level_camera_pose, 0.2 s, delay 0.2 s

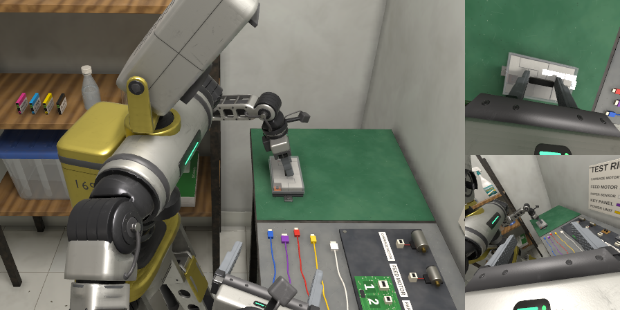R 68 538 457, 30 17 94, 94 12 -32, 110. L 171 854 1094, 34 94 0, 1 0 -100, 50. Base. Camera 880, 1 60 80, 100 -1 0
R517634364530517594594512468110 L543714524534594500501500400050 B500500500

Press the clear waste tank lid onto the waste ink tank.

L543712523534594501501500400049
